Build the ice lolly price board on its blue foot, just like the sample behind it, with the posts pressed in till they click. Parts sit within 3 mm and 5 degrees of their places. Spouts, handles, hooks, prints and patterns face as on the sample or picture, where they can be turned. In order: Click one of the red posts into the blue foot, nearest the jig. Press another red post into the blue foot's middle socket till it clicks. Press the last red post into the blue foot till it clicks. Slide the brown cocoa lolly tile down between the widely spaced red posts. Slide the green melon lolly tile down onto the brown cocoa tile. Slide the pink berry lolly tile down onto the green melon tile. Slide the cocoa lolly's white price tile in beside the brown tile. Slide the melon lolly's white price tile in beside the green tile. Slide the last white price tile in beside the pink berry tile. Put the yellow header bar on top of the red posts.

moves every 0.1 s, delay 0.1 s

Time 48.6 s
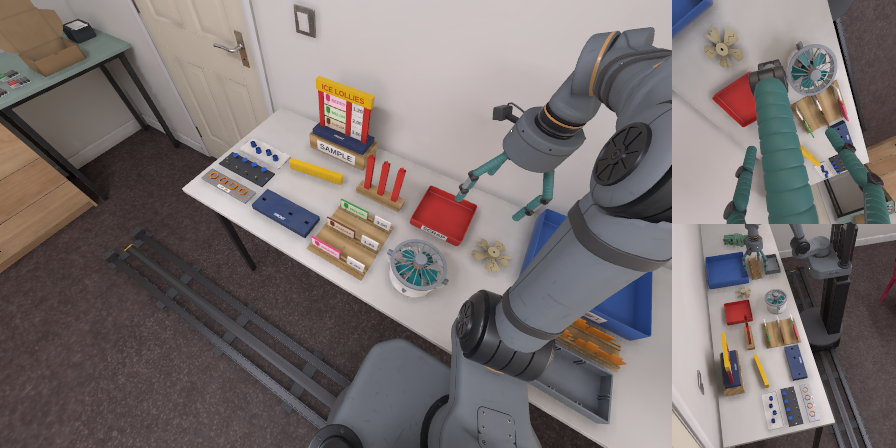C557 R584623348492600506466503406128e569541289

hold
R500500500500499500500
R501500500500497499500
R504499500501492498500
R506499500502486497500
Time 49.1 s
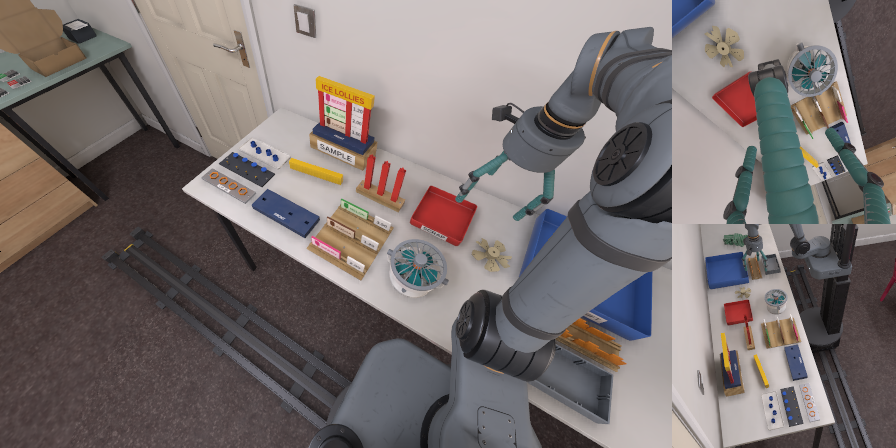C557 R585623348493600506471504404128e569541289

R508498499502481496500
R510497499503476494500e507499492
R512497500503471493500e509499490
R514496499503467492500e509499490
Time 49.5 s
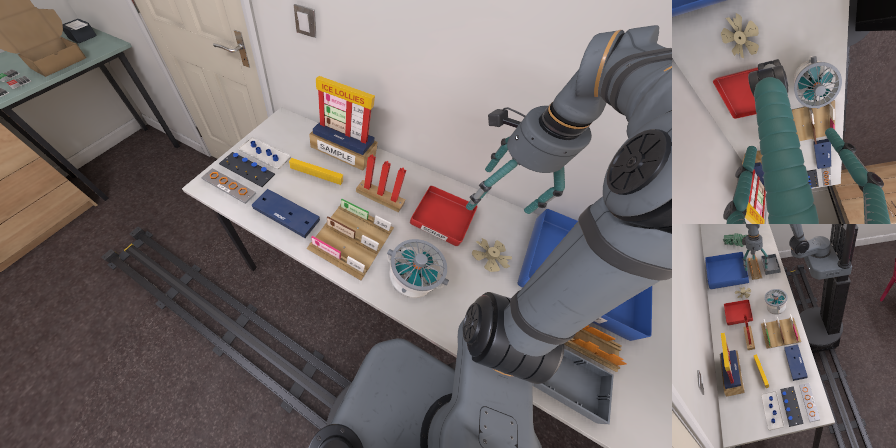C557 R589622348499600509507509401128e571541286

R515495499503464491500e508498488
R515495499502461490500e509498487
R516494498501457489500e510499485
R516493498501455487500e510499483
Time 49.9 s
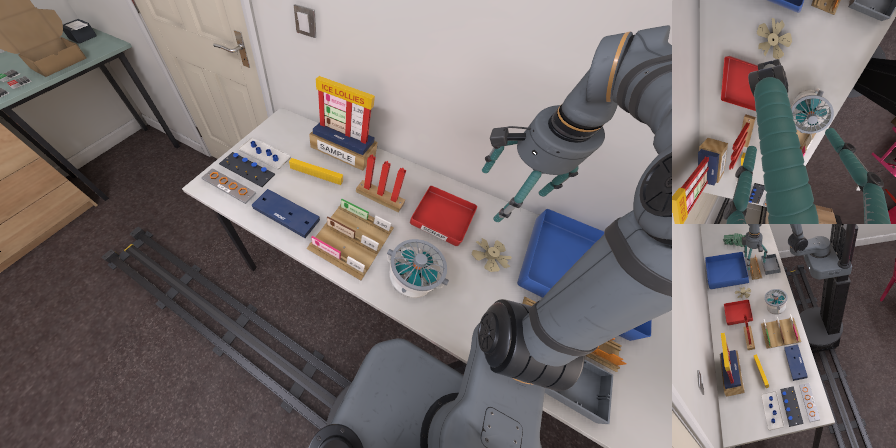C557 R596619347508599514562507422128e575540280

R516492498501454486500e510498481
R514491498499454486500e510498481
R513491497498454485500e510499481
R511491497498455485500e510500480
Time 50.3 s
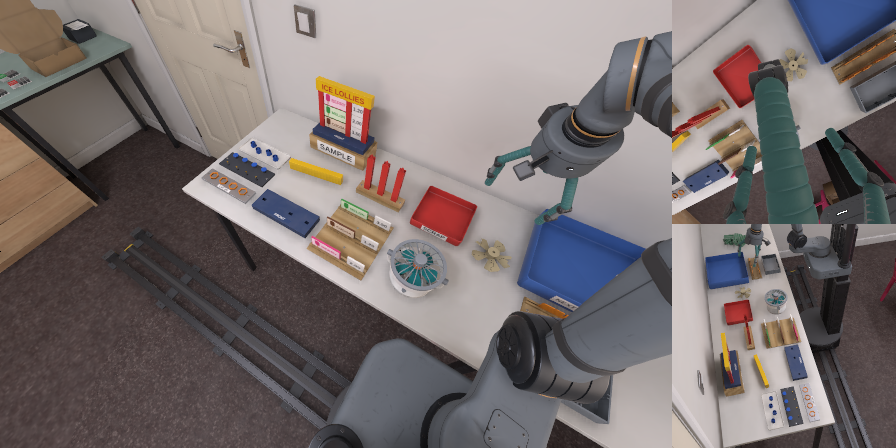C557 R602616346517596523597488480128e580539272

R510490497498458485500e509499480
R508490497498460485500e508499481
R507491498498463485500e508499481
R505492497497466485500e507500483
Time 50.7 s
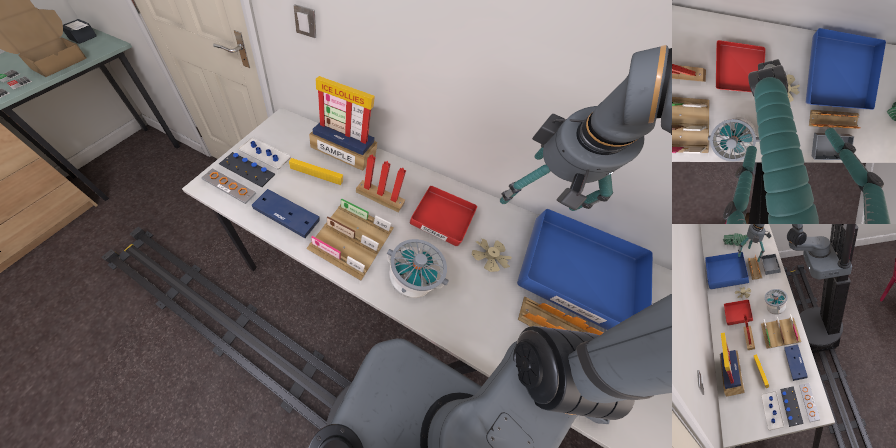C557 R605612345522592532586466538128e583539263

R504492497497470486500e506500485
R503493498498475489500
R502494498498480491500
R502495498498485493500
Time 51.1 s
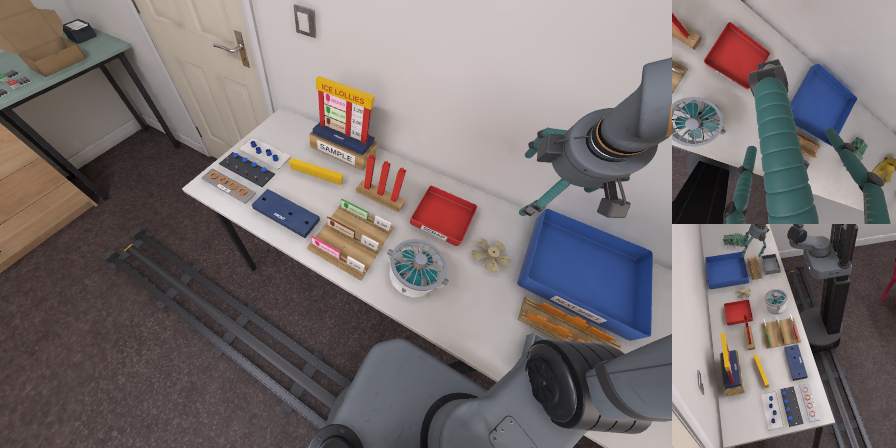C557 R607609344525589538557455568128e585539257

R500497499499489495500
R500499499499494497500
hold
hold
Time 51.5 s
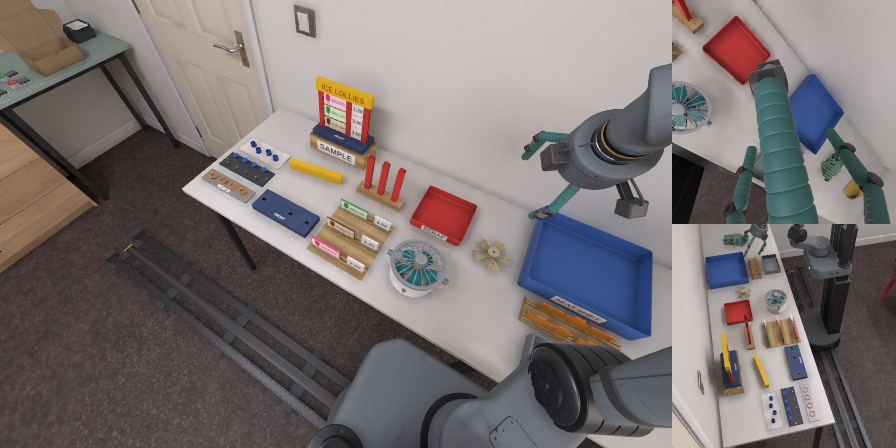C557 R607608344525588540547453575128e585539255

hold
B500503500
B500510500
B500520500
B500530500
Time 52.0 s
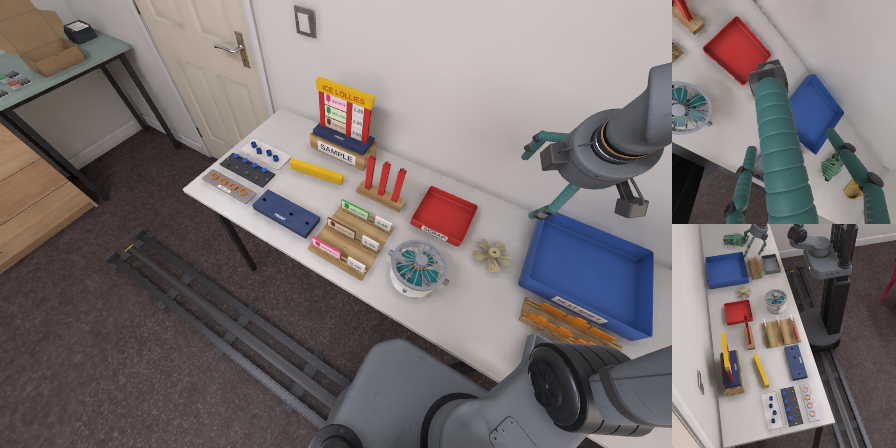C557 R607608344525588540547453575128e583539257

B500539500
B500546500
B500553499
B500559499
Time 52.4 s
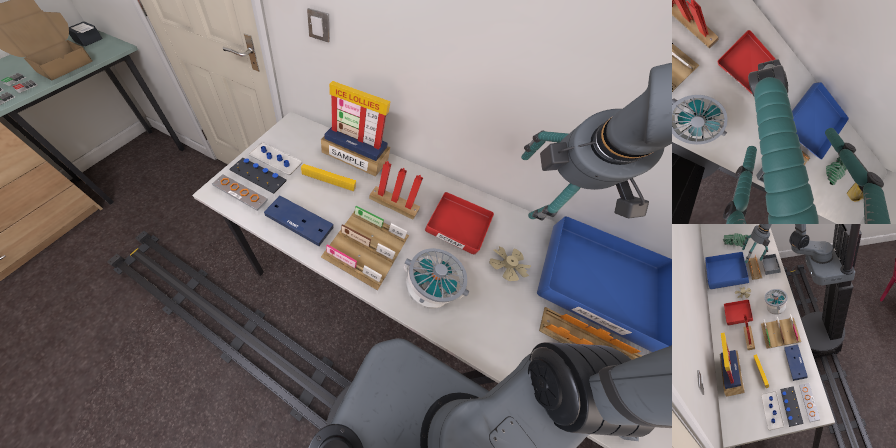C557 R607608344525588540547453575128e582539257

B500564500
B500567500
B500568499
B500569499
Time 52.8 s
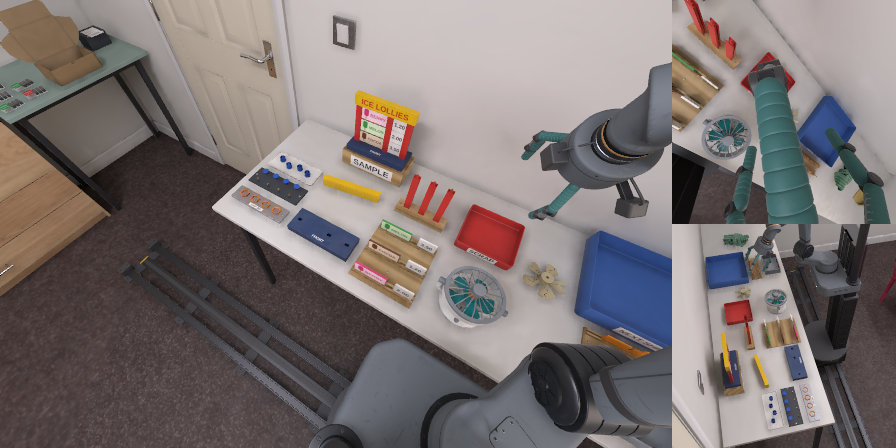C557 R607608344525588539547453575128e582539257

B499569500
B499568500
B500564500
B500559500
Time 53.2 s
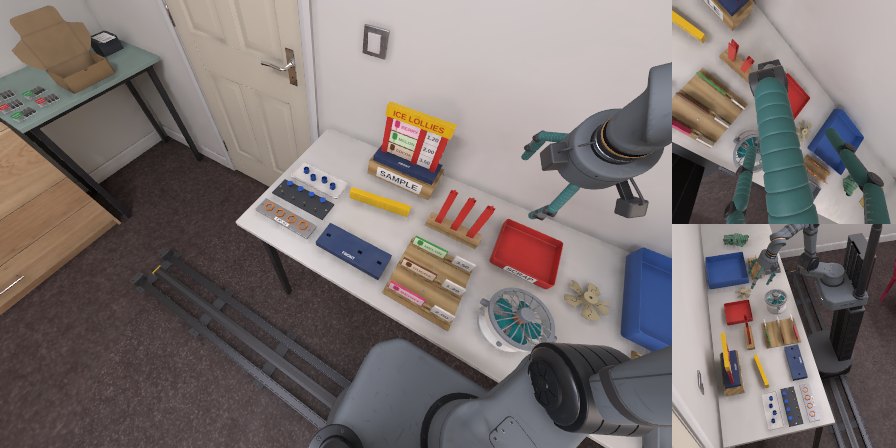C557 R607608344525588539547453575128e583539257

B500554499
B500547499
B500539500
B500530500
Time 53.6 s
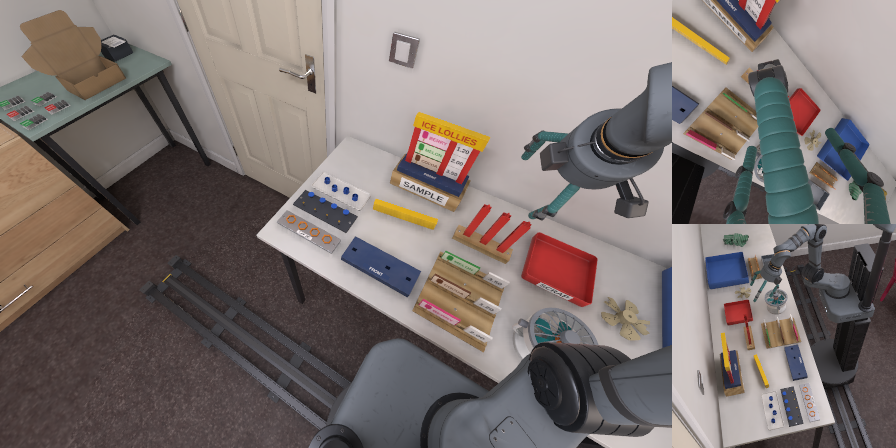C557 R607608344525588539547453575128e584539256

B500522500
B500512500
hold
hold
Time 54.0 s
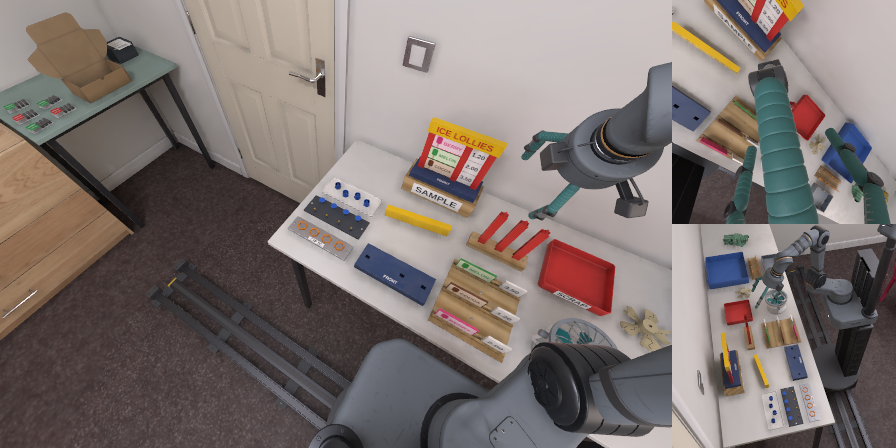C557 R607608344525588539547453575128e586539255

hold
hold
hold
R500501500
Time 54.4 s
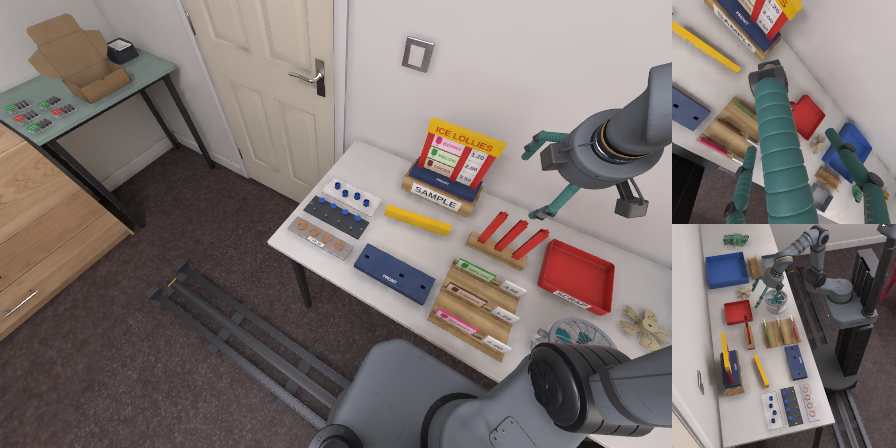C557 R607608344525588539547453575128e585539255

R501505500e500505500
R500511500e500511500
R500517500e500518500
R500522500e500521500
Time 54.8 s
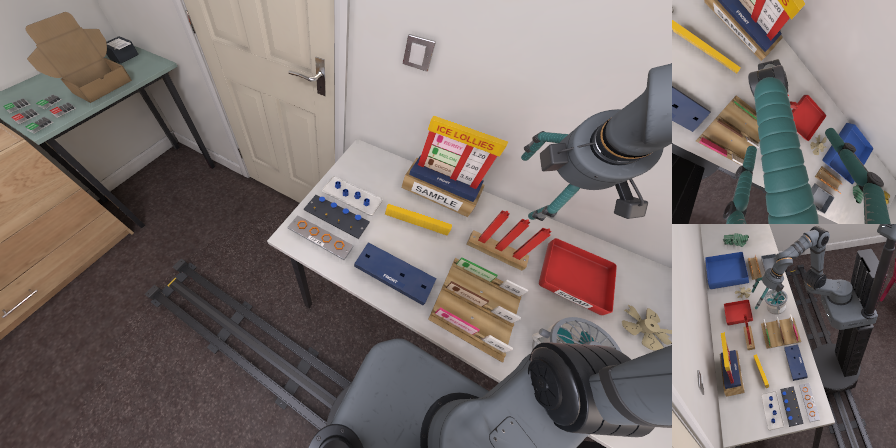C557 R607608344525588539547453575128e585539256

R500527500e500522500
R500526500e500521500
R500522500e500520500
R500518500e500520500
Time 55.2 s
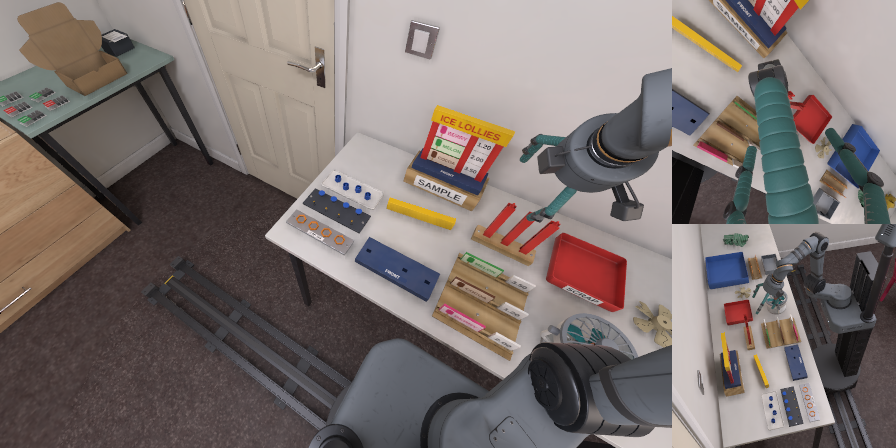C557 R607610344525588539547453575128e585540256

R500519500e500521500
R500520500e500521500
R500521500e500521500
R500522500e500521500
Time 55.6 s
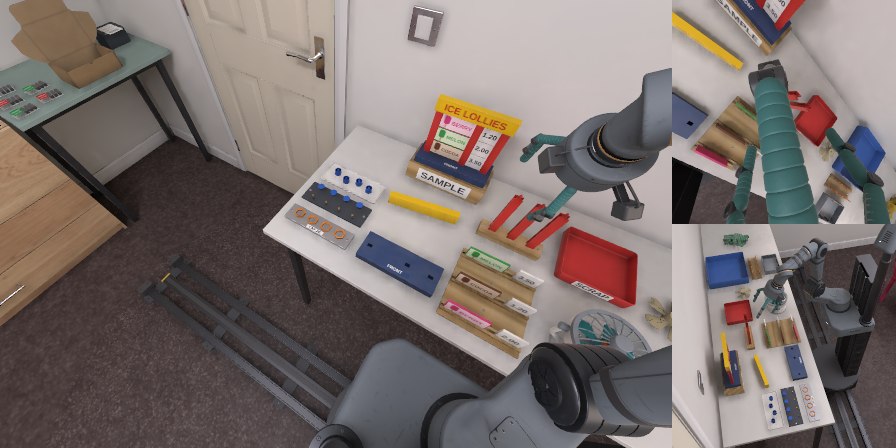C557 R607609344525588539547453575128e585539256

R500521500e500521500
R500520500e500521500
R500520500e500521500
R500521500e500521500
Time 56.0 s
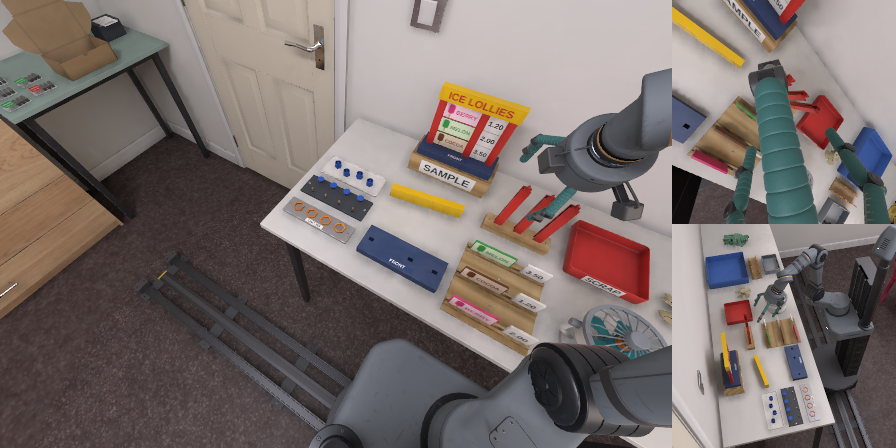C557 R607609344525588539547453575128e585540256

R500519500e500521500
R500513500e500520499
R500507500e500512499
hold
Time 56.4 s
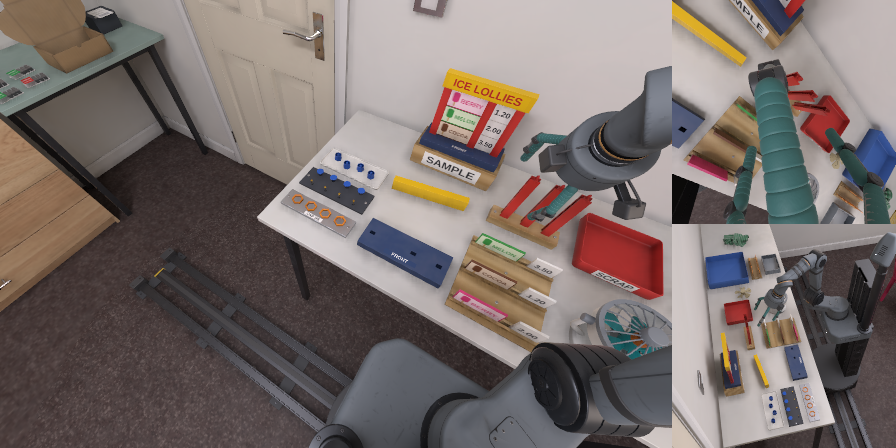C557 R607608344525588540547453575128e585539255

hold
hold
hold
R500501500500500500460
R502502503500500500460
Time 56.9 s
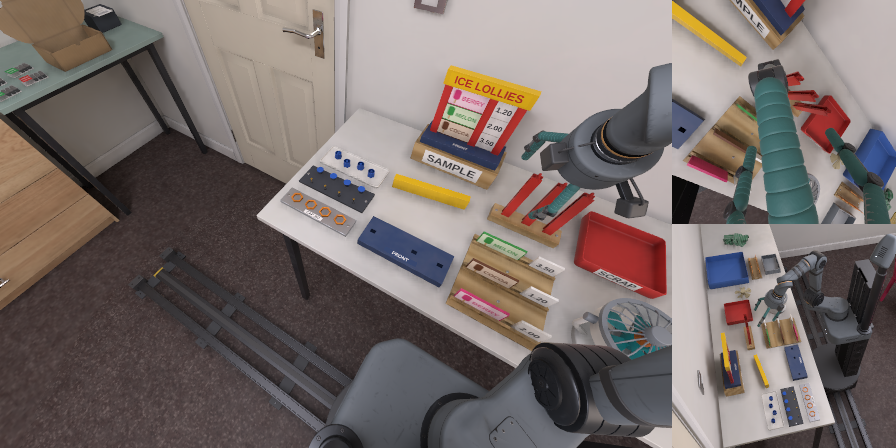C557 R607608344525588539547453575128e585539256

R504504507500500500460
R506505511500500500460
R507506513500500500460
R508506513500500500460
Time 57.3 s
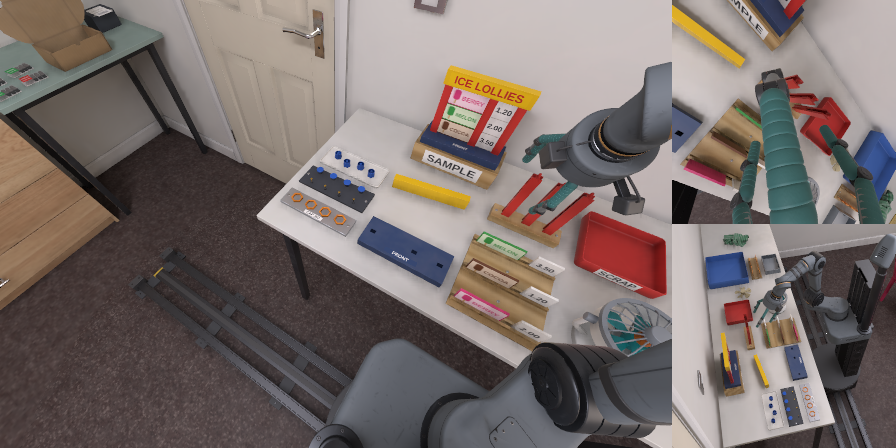C557 R609610347525589539548453575103e586539260

R507507514500500500460
R507507513501500500460
R507506513501500500460
R508506513500500500464
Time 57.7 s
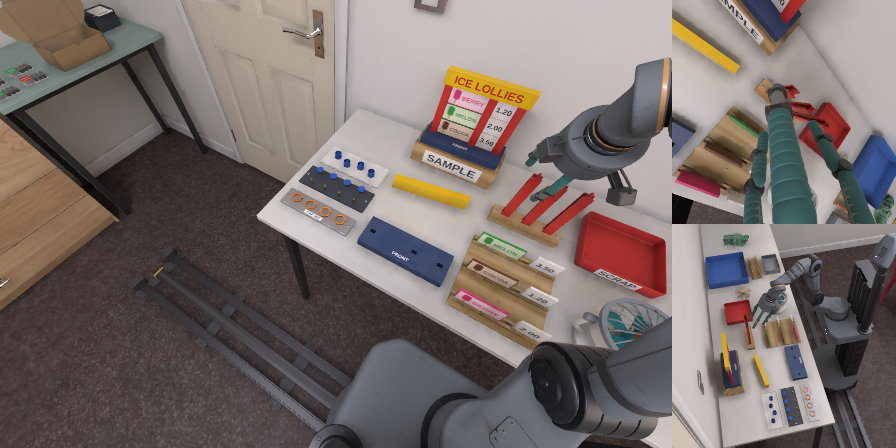C557 R613613354525589539548454575062e587540266

R507506514
R506506512
R505505509
hold
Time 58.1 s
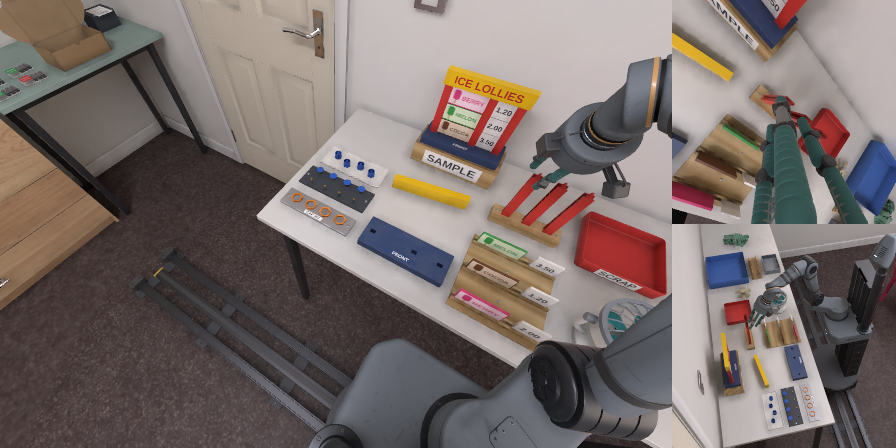C557 R615615358525589539548454575035e588541272

hold
R500499500
hold
R500501500
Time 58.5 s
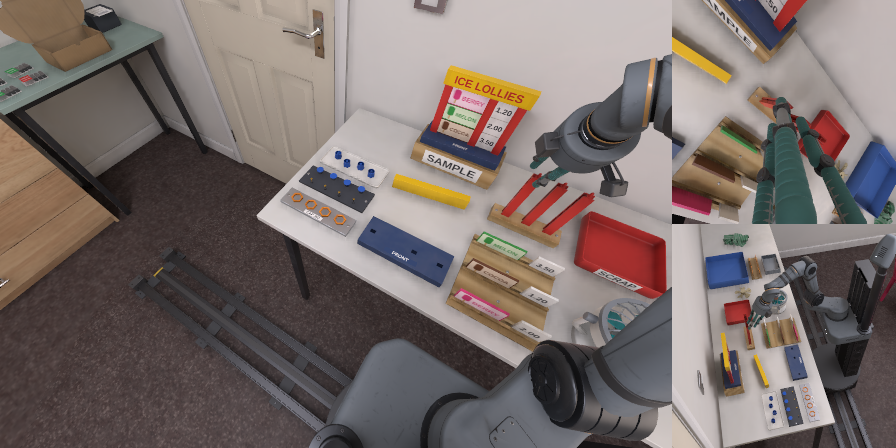C557 R615615359525589539548454575035e588541272

R501505500499499501500
R502509501497499501500
R505518504497500502500
R505525508498500501500
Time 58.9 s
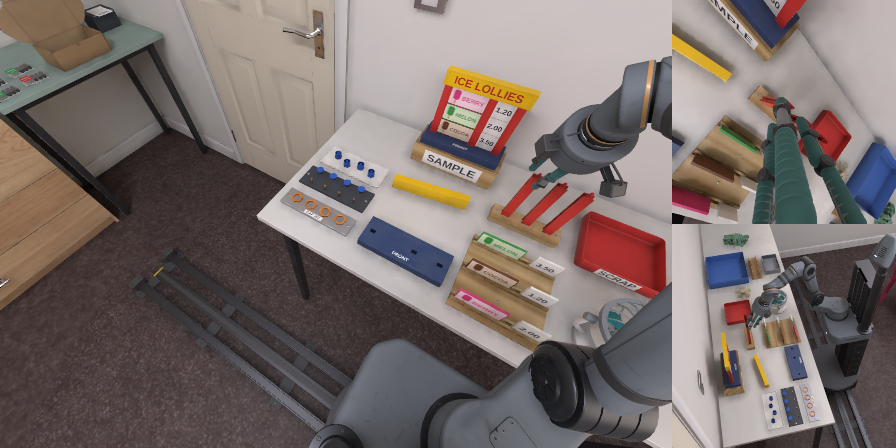C557 R616620360523590537548457576035e589542275

R507527508499500501500
R505523508
R504517507
R503511505
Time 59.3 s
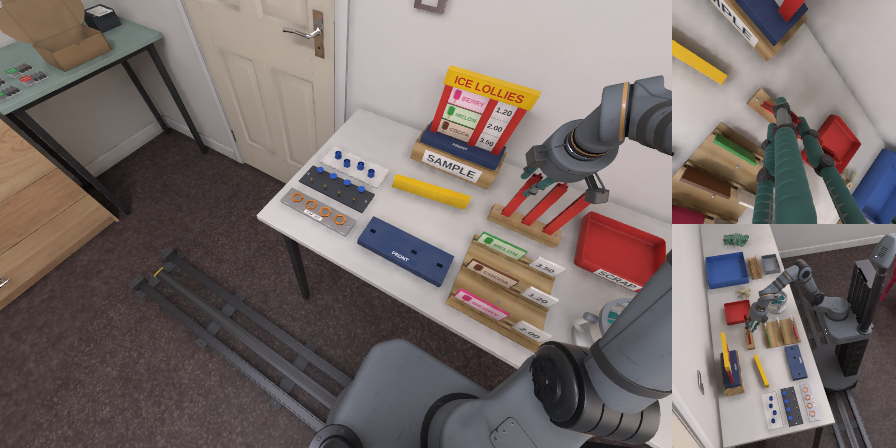C557 R619629363522591536548458577035e591544282

R502506502
hold
hold
R499500500500500500464
hold
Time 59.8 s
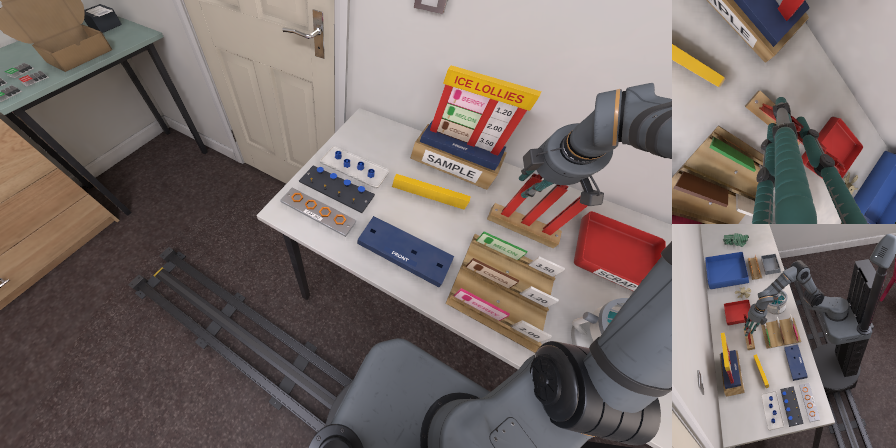C557 R619631364522591536548458577035e592545282

hold
hold
hold
hold
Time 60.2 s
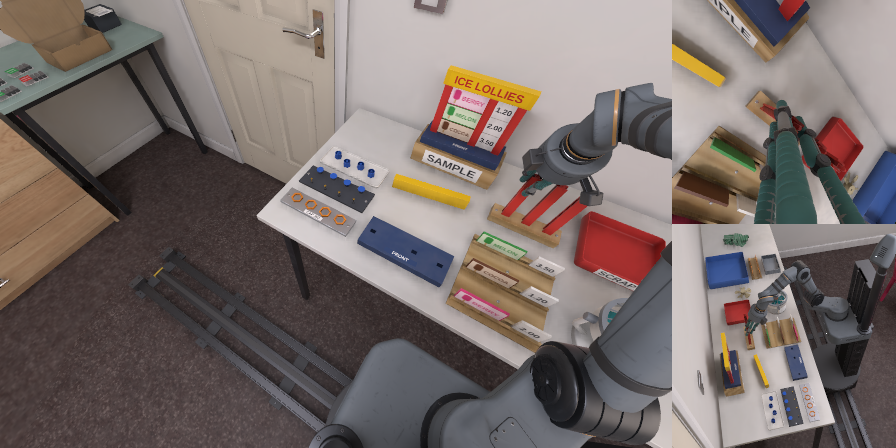C557 R619631364522591536548458577026e592545282

hold
hold
hold
hold
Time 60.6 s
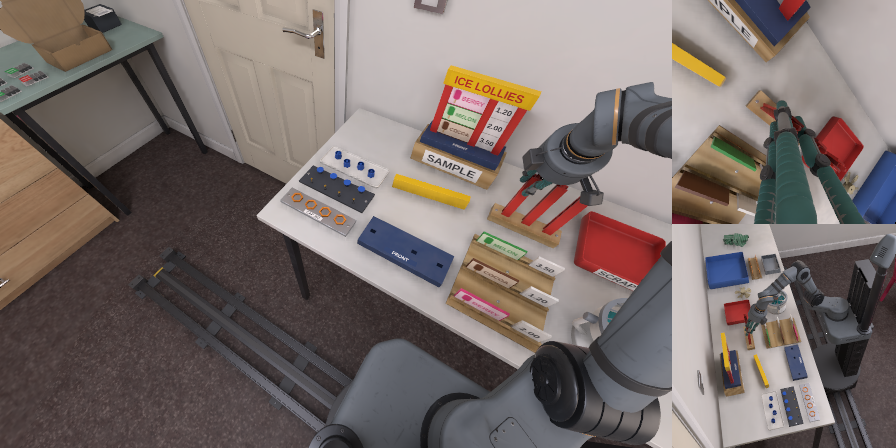C557 R619631364522591536548458577025e592545283

R500494500
R500487500
R499476501
R495468500
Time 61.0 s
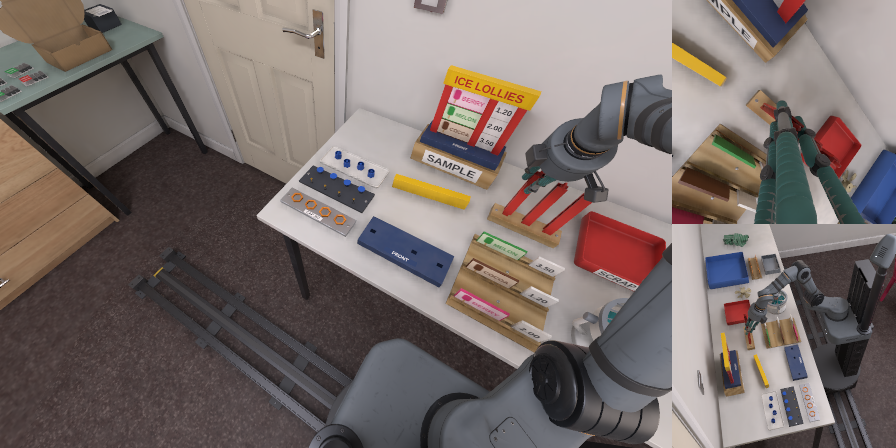C557 R619625364522591536548458577025e591544281

R481468497
R467472495
R455484494
R449495492
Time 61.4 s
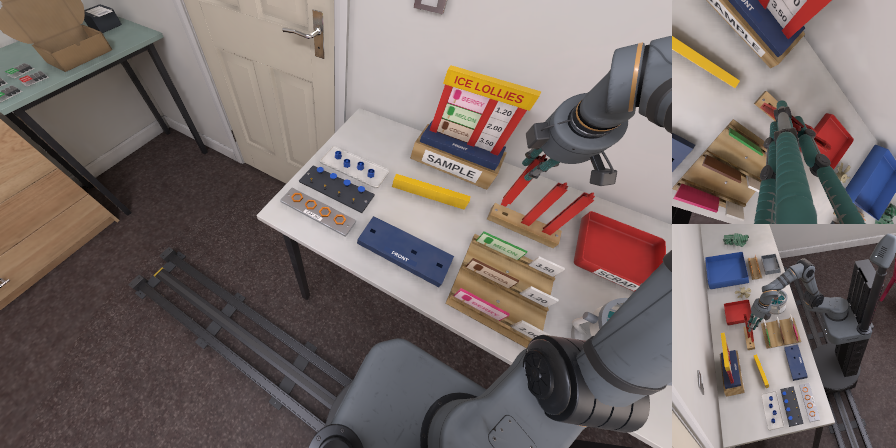C557 R604614361522590536548457577025e585541276

R447501492
R447501492
R447500492
R448500492
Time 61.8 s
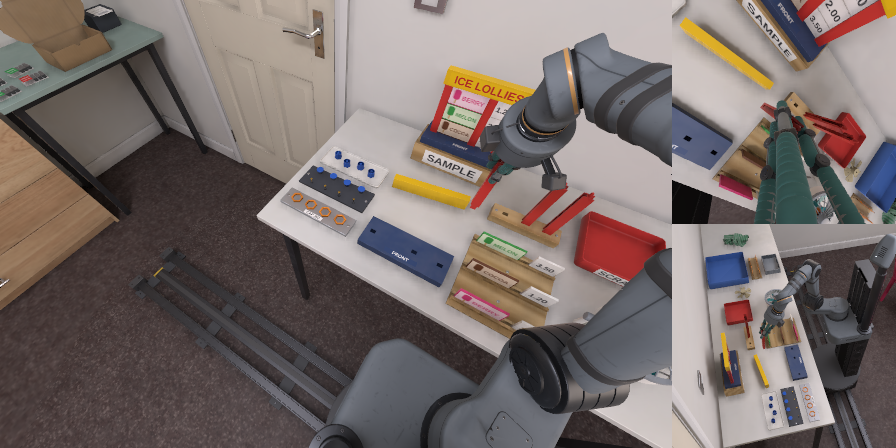C557 R584614358523590536548457577025e577540274

R447501492
R447501492
R447500492500500500500
R448500492
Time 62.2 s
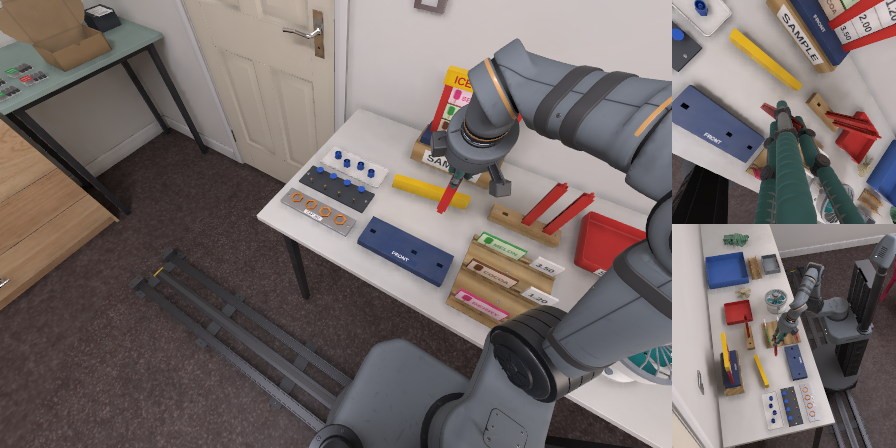C557 R561614355523590536548457577025e570539275

R448500492
R448501493
R448501493
R449503492
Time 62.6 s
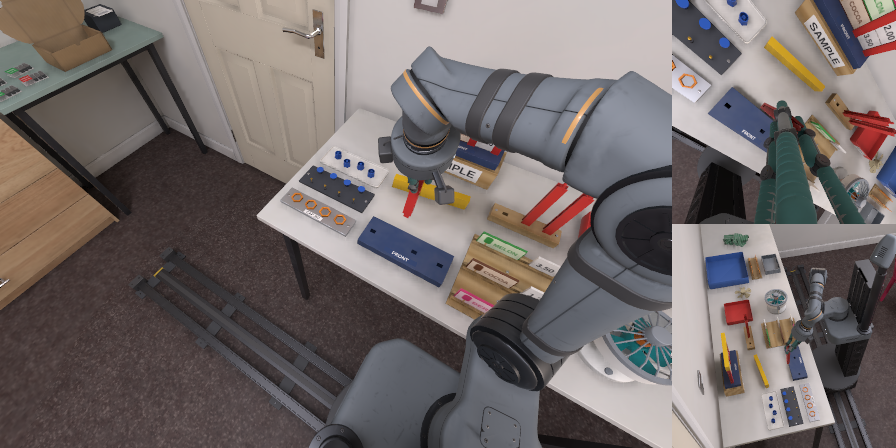C557 R536615351523590536548457577025e559540280

R458512493
R470522495
R484522498
R494516499
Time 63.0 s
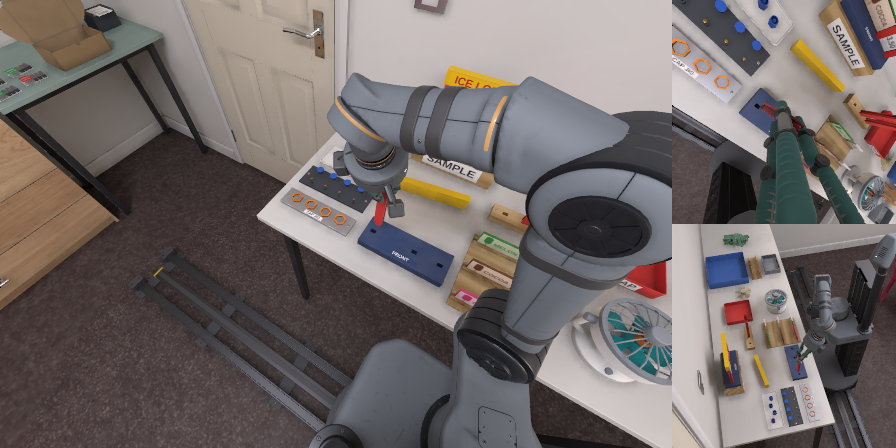C557 R524622349523590536548457577025e550541284

R500508499
hold
hold
R500500500
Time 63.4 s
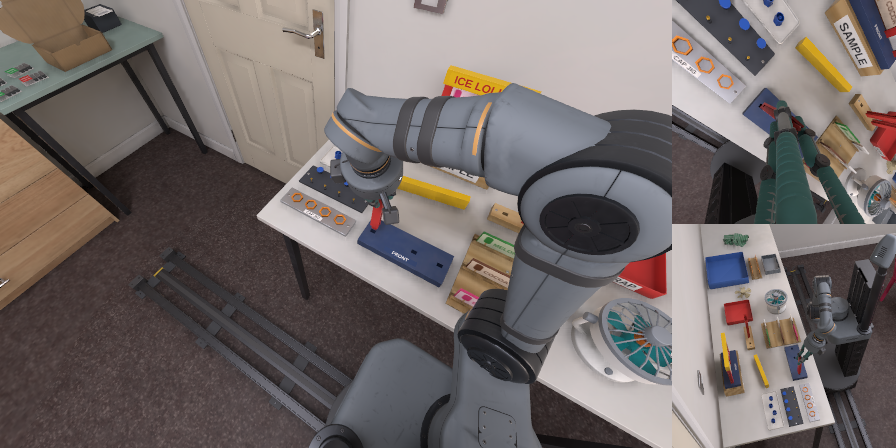C557 R524624349523591536548458577025e550541284

hold
R499502500
R499504500499500501500
R499506500
R500506499499500501500
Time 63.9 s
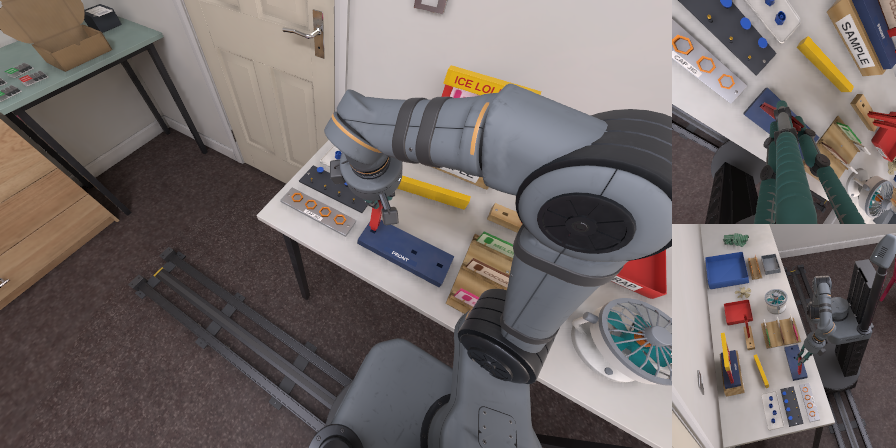C557 R524625349522591535548459577025e550541285

R500505499
R500505500
R500506500
R500506500
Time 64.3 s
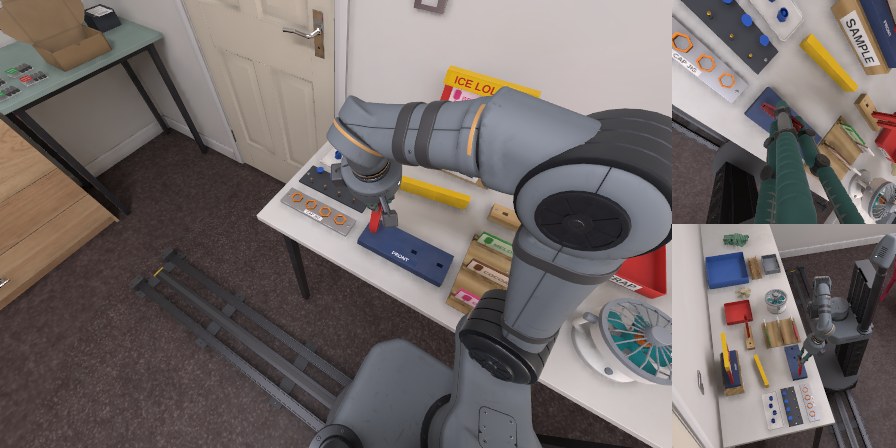C557 R524628349522591535549459577025e550542285

R500505500
R500505500
R500505500
R500506500
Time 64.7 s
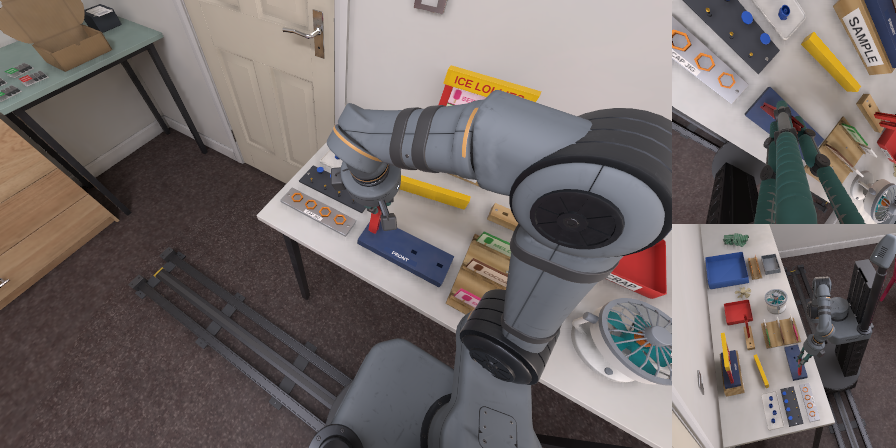C557 R524630349521591535548459577025e549542286

R500506500
R500505500
R500500500
hold
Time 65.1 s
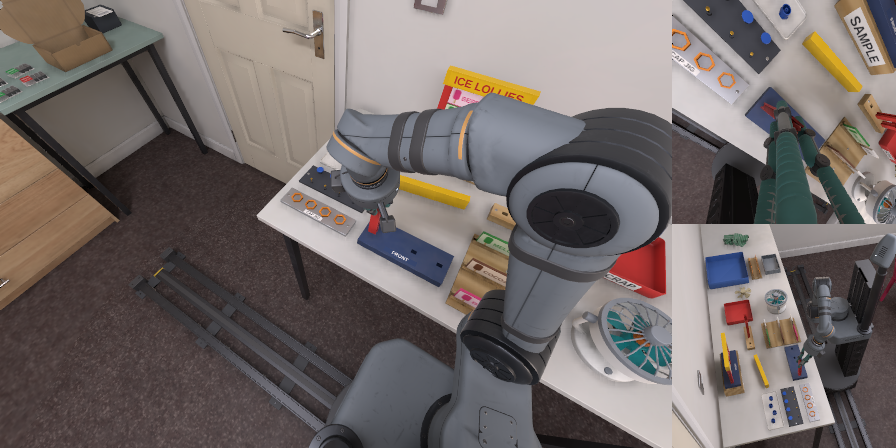C557 R524631349522591535549459577025e549542286

hold
hold
hold
hold
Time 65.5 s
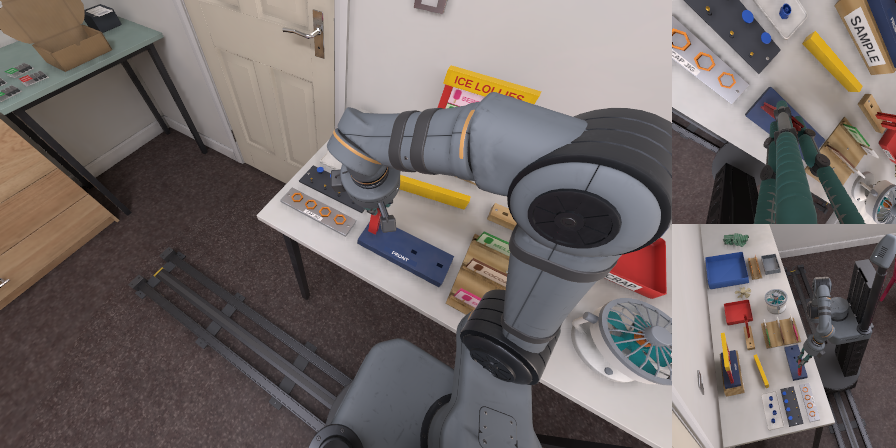C557 R524631349521591535549459577025e549542286

R501504501
R501507501
R501510501
R501512502
hold
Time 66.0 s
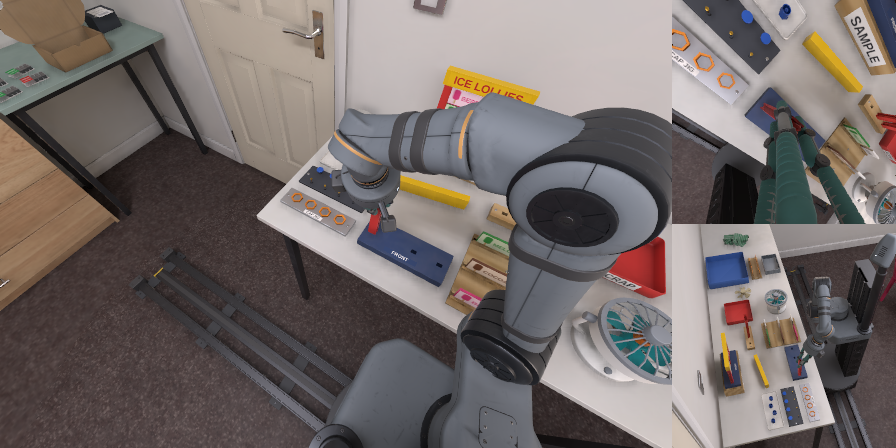C557 R524631350521591536549459577025e549542287

hold
R500506500
R500501499
R499499499
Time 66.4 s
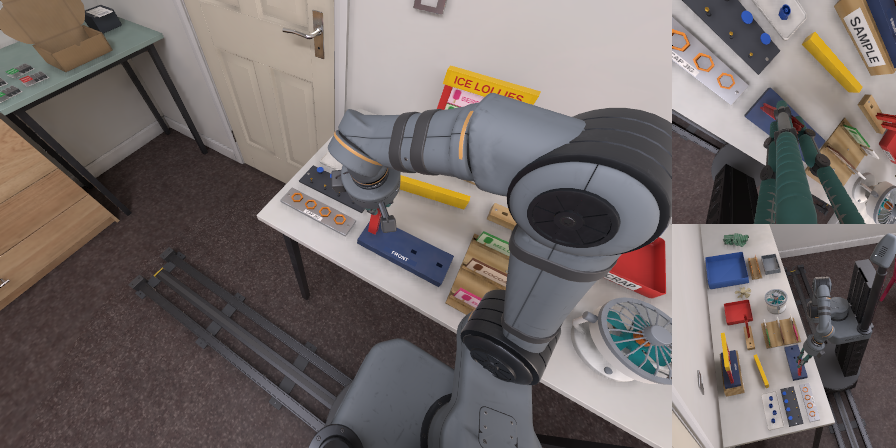C557 R524631349521591535549459577025e549542286

hold
R499498499
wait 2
R500500500500500500500
hold
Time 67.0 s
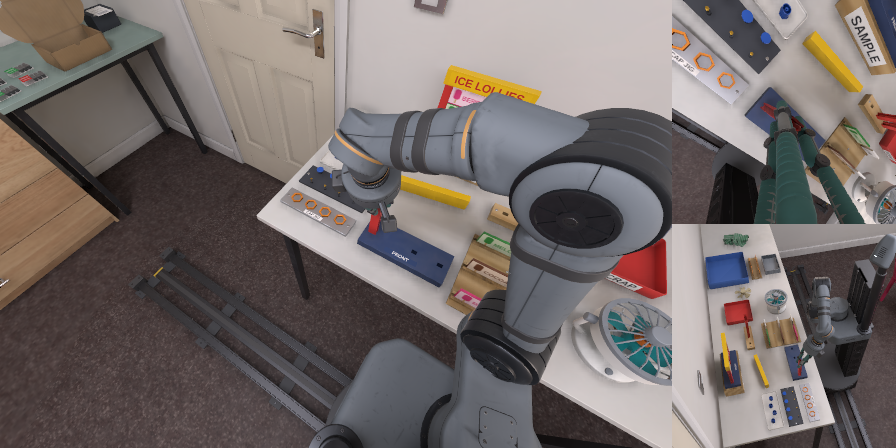C557 R524631349521591535549459577025e550542286

hold
hold
R500500499500500500511
hold
hold
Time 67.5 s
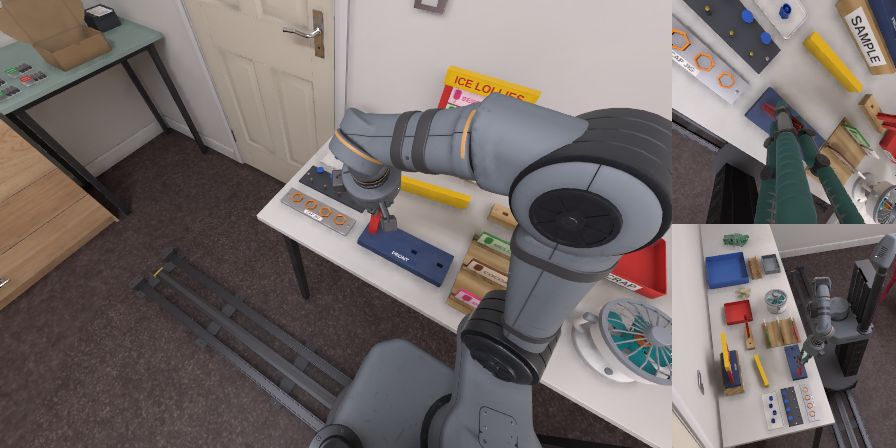C557 R524631349521591535549459577028e550542286

hold
R500497500
R499491500
R499481500
